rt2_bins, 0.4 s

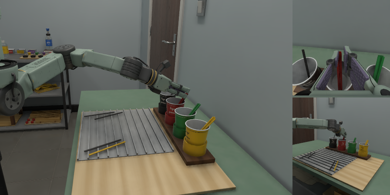R 873 87 165, 90 13 -42, 14 -99 0, 13. Base. Camera 539 -736 455, 20 92 -35, 98 -20 4

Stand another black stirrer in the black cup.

0 114 129 129 125 139 130 227 128 128 128
